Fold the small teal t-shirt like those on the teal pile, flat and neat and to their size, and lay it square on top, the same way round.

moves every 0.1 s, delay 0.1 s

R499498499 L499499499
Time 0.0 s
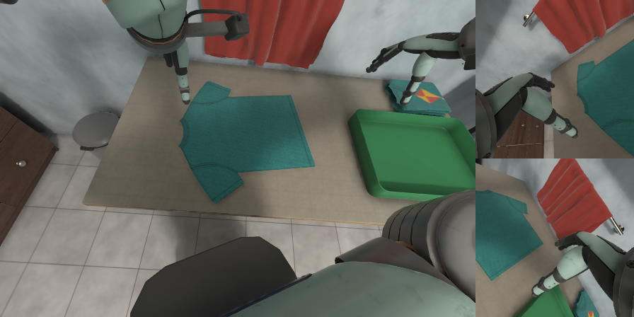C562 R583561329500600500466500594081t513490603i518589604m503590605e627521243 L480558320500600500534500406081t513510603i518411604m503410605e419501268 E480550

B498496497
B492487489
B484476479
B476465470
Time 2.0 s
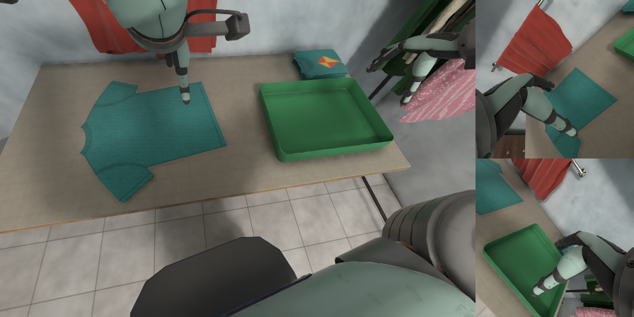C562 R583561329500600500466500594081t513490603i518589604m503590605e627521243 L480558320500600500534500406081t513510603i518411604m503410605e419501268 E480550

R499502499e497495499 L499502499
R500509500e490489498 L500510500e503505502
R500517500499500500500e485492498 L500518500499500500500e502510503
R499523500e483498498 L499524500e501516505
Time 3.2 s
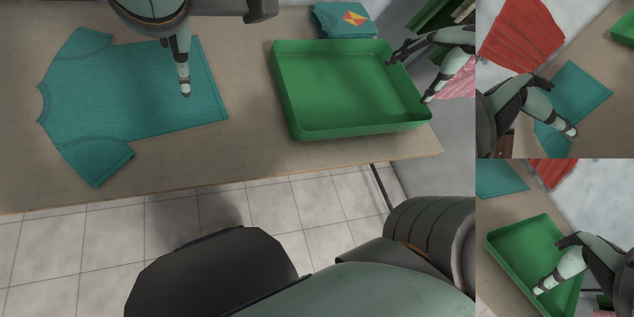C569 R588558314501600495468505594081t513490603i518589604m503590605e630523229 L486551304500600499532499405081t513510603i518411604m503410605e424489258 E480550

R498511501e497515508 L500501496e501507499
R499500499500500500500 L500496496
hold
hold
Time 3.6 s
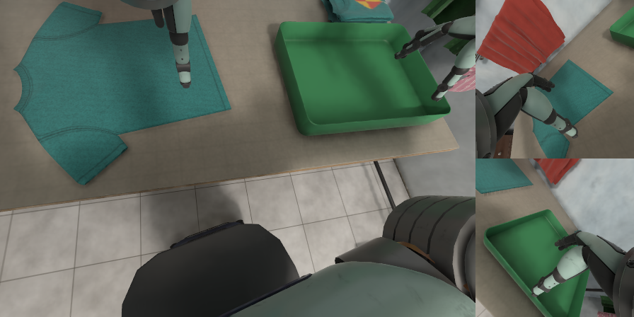C570 R589556311502600494468506595081t513490603i518589604m503590605e630522227 L488546301500600500532500405081t513510603i518411604m503410605e426485255 E480550

L499501500500500500500
hold
B493500500
B478500499
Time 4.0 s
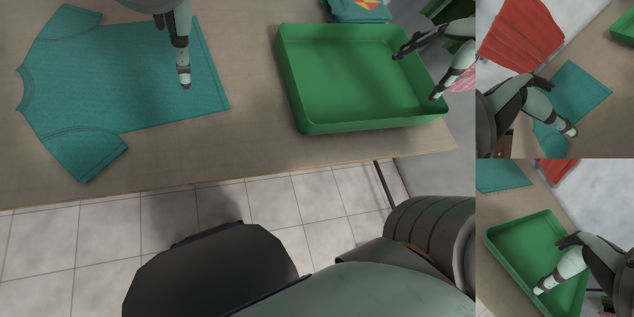C570 R589556311502600493468507594081t513490603i518589604m503590605e630521226 L488547301500600499532499405081t513510603i518411604m503410605e426485254 E480550

B464499499
B456499499
B458500499
B469500500
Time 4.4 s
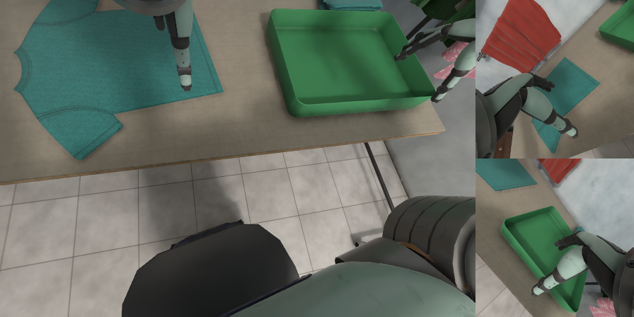C570 R589556311502600494468506595081t513490603i518589604m503590605e629522230 L488546300500600500532500405081t513510603i518411604m503410605e425485257 E480550

B486500500
hold
hold
hold
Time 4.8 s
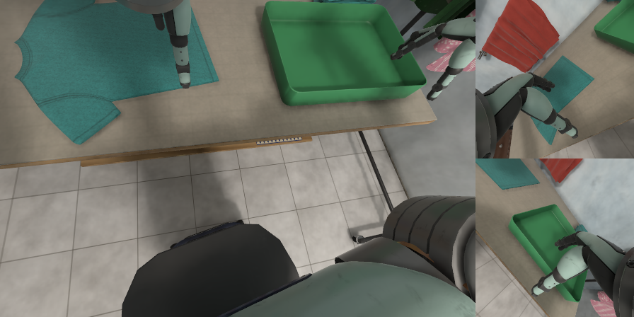C570 R589557312502600493468507594081t513490603i518589604m503590605e630521228 L487547302500600499532499405081t513510603i518411604m503410605e426485255 E480550

hold
hold
hold
hold
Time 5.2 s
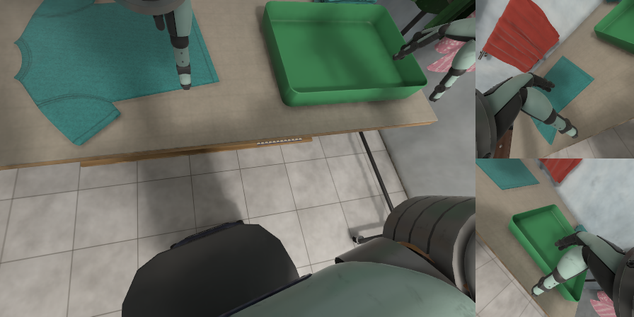C570 R589556312502600494468506595081t513490603i518589604m503590605e630522228 L487546301500600500532500405081t513510603i518411604m503410605e425485255 E480550

hold
hold
E500499
E500483
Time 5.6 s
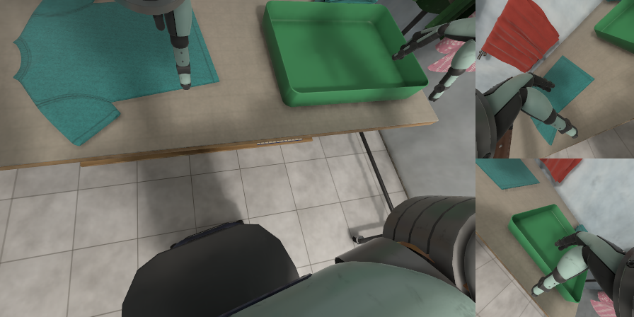C570 R589556312502600494468507594081t513490603i518589604m503590605e630522228 L487547301500600500532500405081t513510603i518411604m503410605e426485255 E480550

E500456
E499427
E499411
E499417
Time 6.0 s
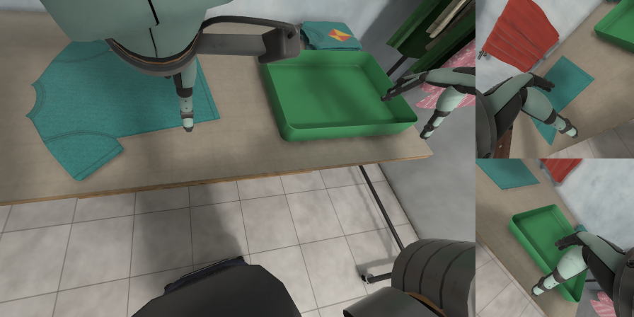C559 R590560308502600494468507594081t513490603i518589604m503590605e630525224 L488550297500600500532500405081t513510603i518411604m503410605e426488251 E479538

E500444
hold
hold
hold
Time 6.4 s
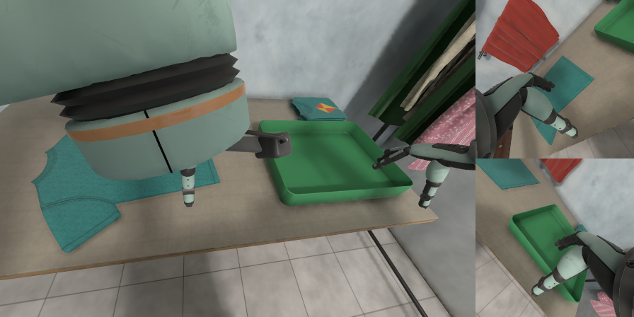C545 R590564305502600494468507594081t513490603i518589604m503590605e631530221 L488555294500600500532500405081t513510603i518411604m503410605e427493248 E479524

hold
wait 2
R489498502t500502501i500498501m500498500 L492500498t500498501i500502501m500502500
R479498505501500500500t500507501i500493501m500492500 L485501497t500493501i500507501m500508500
R473499507t500511501i500489501m500488500 L480503496t500489501i500511501m500512500
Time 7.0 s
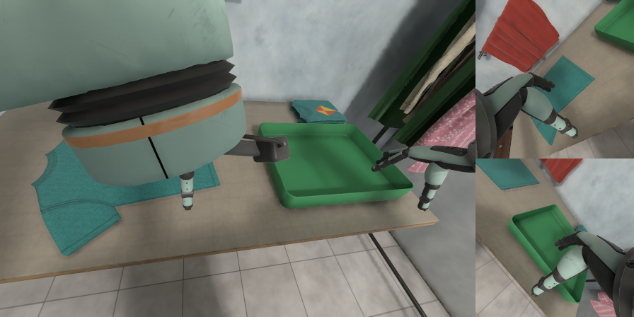C545 R588564306502600494468507594081t513490603i518589604m503589605e631529223 L487555294500600500532500405081t513510603i518411604m503411605e425493247 E479524

R471499507501500501500t500512500i500488500m500488500 L478504495t500488500i500512500m500512500
R468500508502500501500t500512500i500489500m500488500 L477504495t500488500i500511500m500512500
R466500509t500512500i500489500m500488500e498495536 L477505495t500488500i500511500m500512500
R464501509t500513500i500488500m500488500e496496541 L475507496t500487500i500512500m500512500
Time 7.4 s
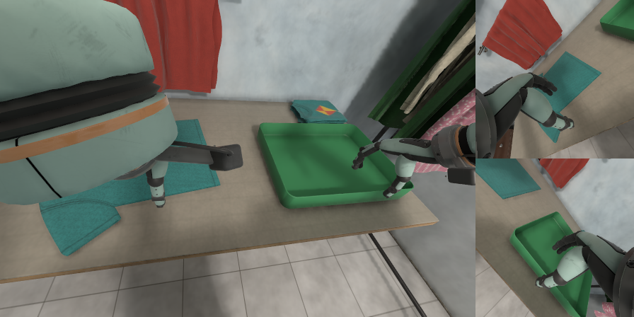C545 R576565310502600495468505595060t513503604i518575605m503576605e631525233 L478557292500600500532500405060t513497604i518425605m503424605e417495244 E479524

R462501510502500501500t500513500i500489500m500488500e493496543 L474509496t500497500i500504500m500505500
R460502511t500504500i500498500m500499500 L473510496t500489499i500506499m500503499
R460503510t501516497i500490498m500495499 L473511495t499500500i500502500m500502500
R460504510502500501500t500501500i500496500m500496500 L473513496t500497500i500504500m500505500
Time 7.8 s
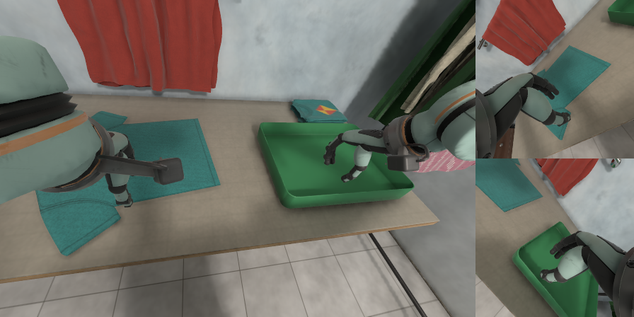C545 R559566314501600497468503595034t513516605i518563605m503563605e628523251 L467561291500600500532500405041t513487604i518434605m504434605e408498239 E479524

R459505511i500498500m500499500 L473514496t500493499i500505500m500503500
R459506511t501512497i500491498m500494499 L474515497t502477494i500515497m500507498
R460506511502499500500t500499500i500501500m500499500 L475516497t500498500i500502500m500501500
R461507511t501508498i500494499m500496499e471504541 L477518497t500505501i500497500
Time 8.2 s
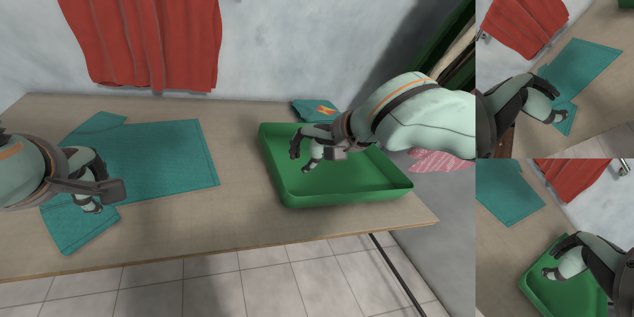C545 R542569320501600498468502595027t513521604i518558605m503561605e620524272 L455568290500600500532500405025t513478603i518442605m504438605e399503234 E479524

R462508510501500501500t499493501i500505501m500501500 L479518498
R463508509 L480517498
R466509509i500504501m500501501 L481518499
R468512509t500497501 L483519499
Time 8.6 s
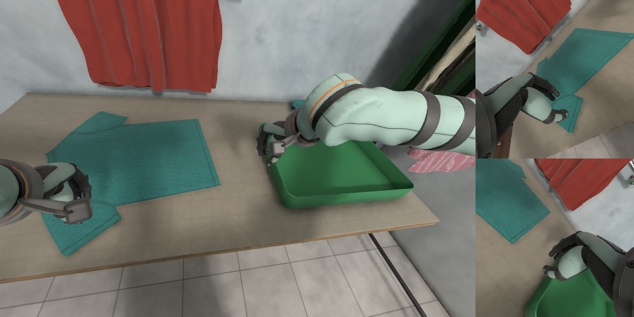C545 R523574326500600499467501595025t513521604i518558605m503559605e603527292 L445577289500600500532500405031t513482604i518439605m504439605e391510230 E479524

R469516508 L485519499
R472521507 L487520500
R475525506 L488521500
R477526506 L489520500
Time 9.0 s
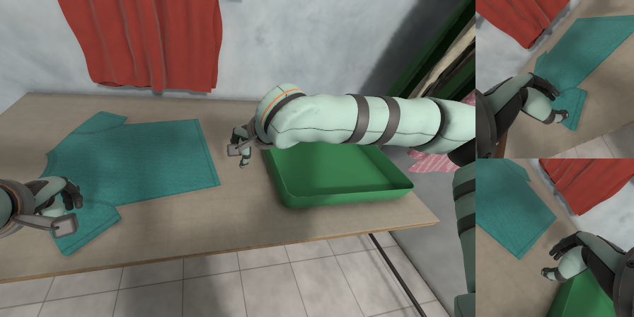C545 R511581329500600499467501595028t513519604i518559605m503559605e594530299 L439586289500600500532500405031t513483604i518439605m504439605e388514228 E479524

R479527505 L491520500
R482526504 L492519500
R484525504 L494517500501500500500
R486522503 L495515500
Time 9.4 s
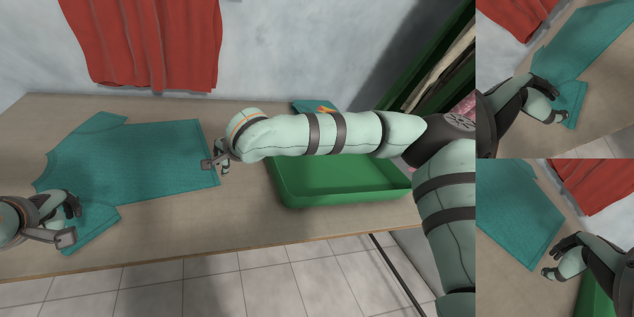C545 R502593332500600500467501595028t513519604i518559605m503559605e584538304 L435595290500600500532500405031t513483604i518439605m504439605e386519229 E479524

R488518502 L496513500
R494510501 L498507500
hold
hold
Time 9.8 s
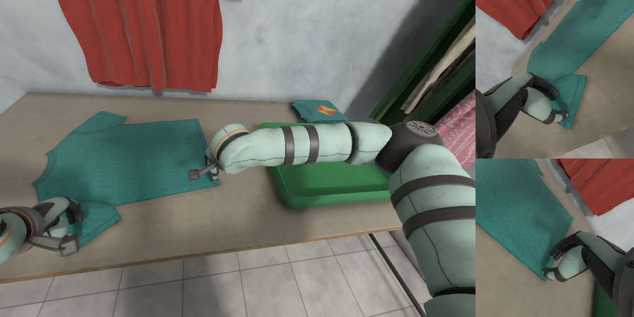C545 R497601333500600500467500595028t513519604i518559605m503559605e579544306 L433601290500600500532500405031t513483604i518439605m504439605e385523230 E479524

hold
R500498499
hold
R500497499 L500498499
hold
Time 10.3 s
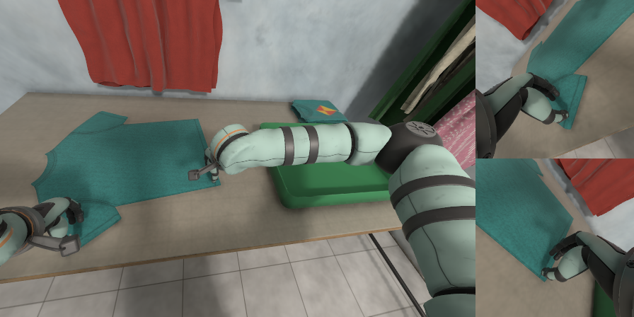C545 R497601333500600500467500595028t513519604i518559605m503559605e579544307 L433601290500600500532500405031t513483604i518439605m504439605e385523230 E479524

L501497499
hold
hold
R500498499 L500499499
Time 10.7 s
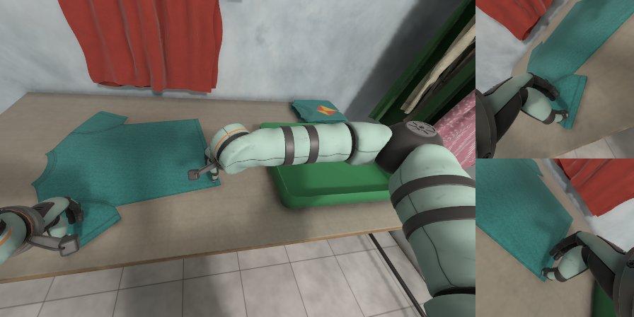C545 R497601333500600500467500594028t513519604i518559605m503559605e579543307 L433601290500600500532500405031t513483604i518439605m504439605e385523230 E479524

R500500499 L500500499
R501504499 L500503499
R501507499 L501505499
R500508499 L501506499
R500507499 L500506499
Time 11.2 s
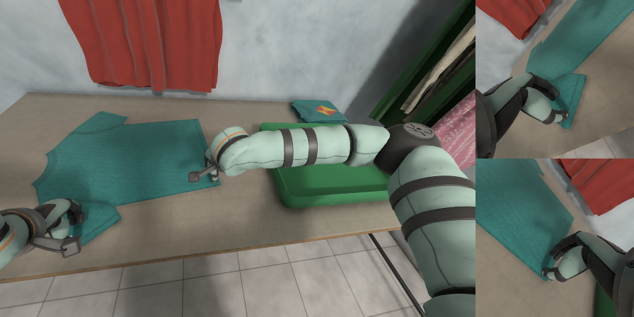C545 R497604333500600500467500595028t513519604i518559605m503559605e578545307 L433603290500600500532500405031t513483604i518439605m504439605e385524231 E479524

R500505499 L500505499
R500504499 L500502499
R501503499
R501502499
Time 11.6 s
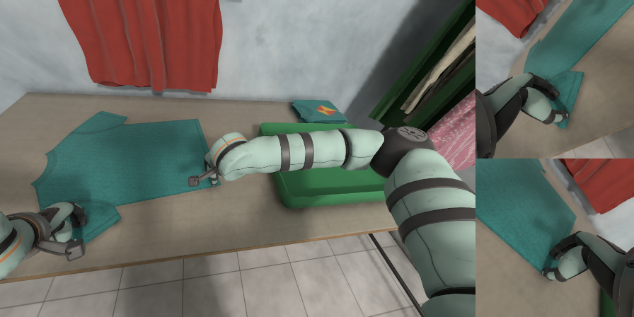C545 R497606333500600500467500595027t513519604i518559605m503559605e578547307 L433605290500600500532500405031t513483604i518439605m504439605e385525231 E479524

R501502499 L501500499
L501501500
L500502500
hold
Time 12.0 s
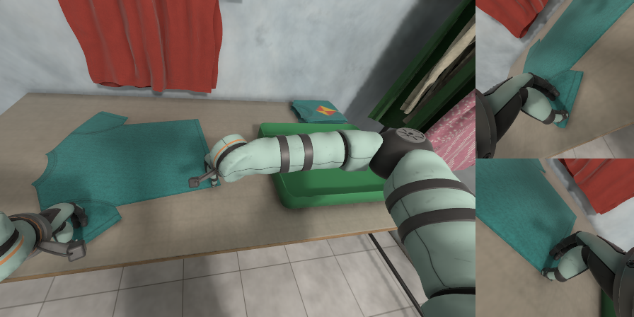C545 R497607334500600500467499594027t513519604i518559605m504559605e578547307 L433606290500600500532500405031t513483604i518439605m504439605e385526232 E479524

Rm500501500 L500501499
L501501500
hold
hold
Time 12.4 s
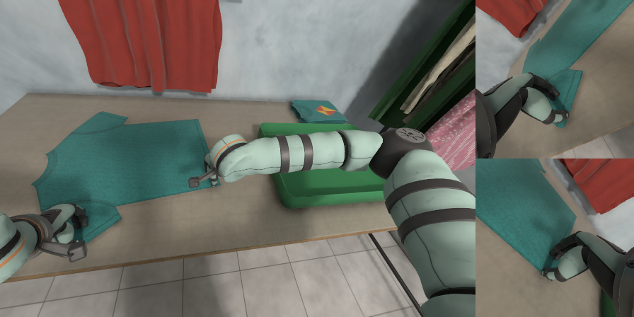C545 R496607334500600501467499594028t513519604i518559605m504559605e578547307 L433607291500600500532500405032t513483604i518439605m504439605e385526232 E479524

hold
Rt500505500i500495500m500496500 L500501500t500495500i500503500m500505500
R500502501 L499501501
R500502502t500505500m500496500 L499501502i500503500
R500502502t500505500i500494500m500496500 L499501503t500495500i500503500m500505500
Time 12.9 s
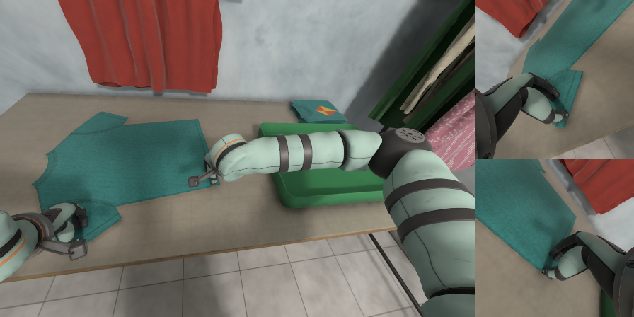C545 R496607335500600501467499594022t513523605i518557605m504557605e578547307 L433607291500600500532500405028t512482605i518441605m504442605e385526233 E479524

R499502502i500494500m500496500 L499501503t500499500i500503501m500505500
R499502502t500505500m500496501 L499501503i500503501
R500502502t500505500i500494500m500496501 L499501503i500504500m500505500
R500501501t500505500i500494500m500496501 L499501503i500505500m500505500
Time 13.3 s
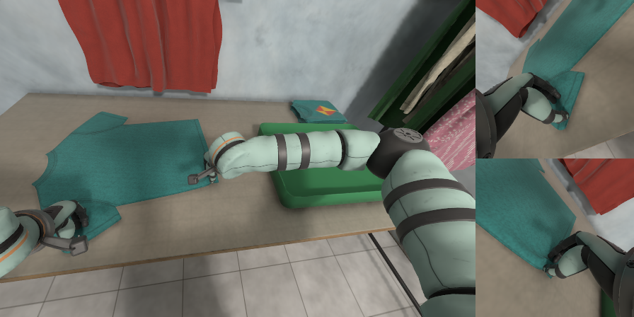C545 R496607336500600501467499594011t513527605i518551606m504551605e577548308 L432607292500600500532500405026t512485605i518446605m504447605e385526233 E479524

R500502501t500505500i500494500m500495500 L499501503i500505500m500505500
R500502501t500506500i500493500m500494500 L499501503i500504500m500505500
Rt500506500i500493499m500494500 L499501502i500505500m500505500
R500501499t500506499i500492498m500494499 Li500505500m500505500
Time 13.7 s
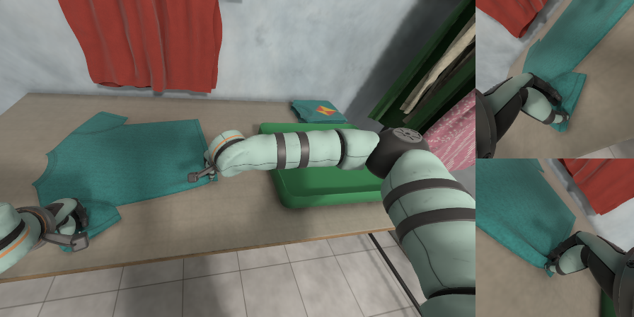C545 R495607337500600500467499594002t513532605i518546606m504546606e577548308 L432607294500600500532500405021t512486605i518451605m503453605e386527233 E479524

Rt500508499i500492497m500496499 Li500505500m500505500
Rt500511496i499493497m500496498 Li500506500m500505500
Rt502526489i497484493m500492496 Li500506500m500506500
R501502499t505538478i496475487m501487493 L500501499i500506499m500506500
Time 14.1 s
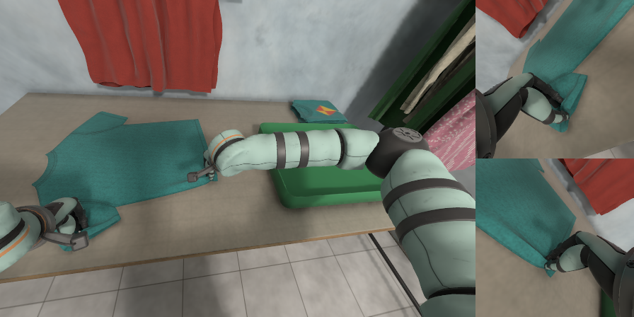C545 R495606337500600500467500594000t513532606i519544606m503545606e577547307 L432606294500600500532500405016t512485605i518456606m503457606e386526233 E479524

Rt506541474i496472484m501486492 Lt501488498i500506498m500503498
R501501499 Lt503473493i498514494m501507496
Ri496473484 L500500499t504461484i497521488m501511493
Lt505463481i497522486m501512493
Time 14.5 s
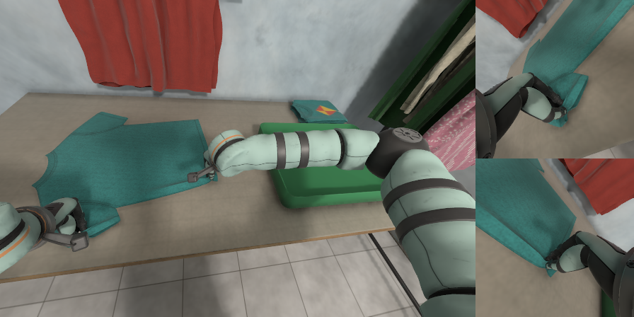C545 R496607336500600500467500594000t511534605i518542606m504543605e577547307 L432607294500600500532500405000t513473603i518463604m504464603e386527233 E479524

Lt505466482i496522485m501511494
Li496523485
Lt505466481i496523484
Lt506465480
R501499499 L501495500
